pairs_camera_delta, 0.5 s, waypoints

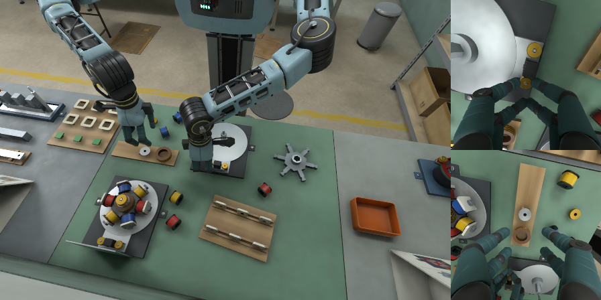R -241 -49 656, 0 53 85, 0 -85 53, 48, tips 19 -32 131, 19 32 131, -19 32 131, -19 -32 131. L -67 41 690, -1 53 85, 4 85 -53, 12, tips 19 14 130, 19 -15 130, -19 -3 128, -19 6 129. Base. Camera 647, 0 -53 -85

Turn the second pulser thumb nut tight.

R: position x=+0 y=+0 z=+0 grip=+1 thumb thumb_x=+0 thumb_y=+0 thumb_z=+0 index index_x=+0 index_y=+0 index_z=+0 middle middle_x=+0 middle_y=+0 middle_z=+0 ring ring_x=+0 ring_y=+0 ring_z=+0 | L: position x=+0 y=-3 z=+1 rotation rx=+0.1 ry=+4.2 rz=+6.7 grip=-12 thumb thumb_x=+0 thumb_y=-21 thumb_z=-10 index index_x=+0 index_y=+32 index_z=-19 middle middle_x=+0 middle_y=+25 middle_z=-18 ring ring_x=+0 ring_y=-25 ring_z=-17 | base forward=+0 left=+0 turn_left=+0.1
